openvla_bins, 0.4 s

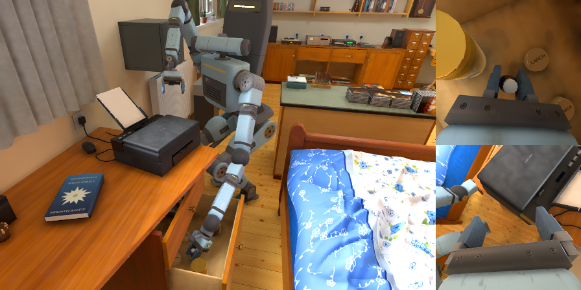R -240 -295 1376, 15 95 -27, -94 5 -34, 94. L -120 518 1200, -52 86 -1, -65 -38 66, 29. Camera 1102, 1 -87 -50

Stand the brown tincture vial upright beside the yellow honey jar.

128 128 128 128 128 128 255 127 141 134 128 128 128 0
